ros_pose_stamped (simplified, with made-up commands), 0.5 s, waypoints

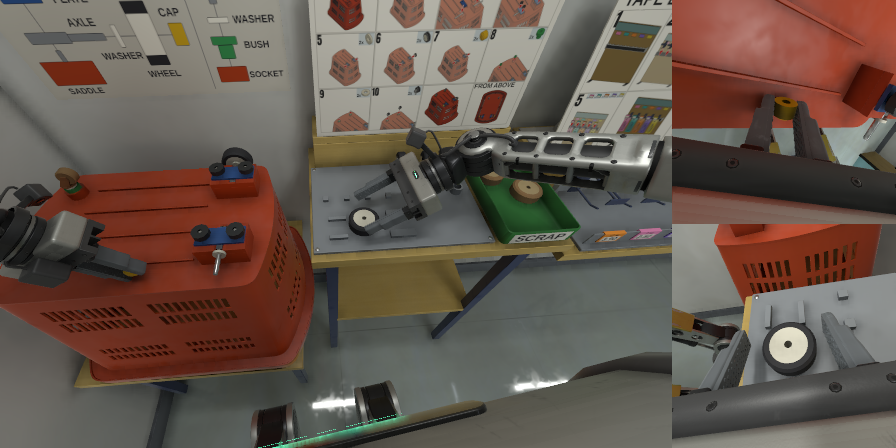R 430 -135 833, 0 86 -51, 100 -1 0, 74. L 376 265 840, 6 -45 -89, -1 -89 45, 20. Base. Head -11 53. Camera 112 -15 1235, 59 -11 -80, -19 -98 0
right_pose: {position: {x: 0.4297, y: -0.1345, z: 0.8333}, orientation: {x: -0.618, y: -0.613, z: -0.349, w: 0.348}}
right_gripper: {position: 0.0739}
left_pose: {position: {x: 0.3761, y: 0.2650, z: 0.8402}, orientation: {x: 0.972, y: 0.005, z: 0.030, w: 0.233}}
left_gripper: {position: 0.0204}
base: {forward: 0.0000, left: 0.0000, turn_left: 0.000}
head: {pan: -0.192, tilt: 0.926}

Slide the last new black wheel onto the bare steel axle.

right_pose: {position: {x: 0.4305, y: -0.1350, z: 0.8034}, orientation: {x: -0.618, y: -0.613, z: -0.349, w: 0.348}}
left_pose: {position: {x: 0.3759, y: 0.2650, z: 0.8344}, orientation: {x: 0.972, y: 0.004, z: 0.030, w: 0.232}}
left_gripper: {position: 0.0000}
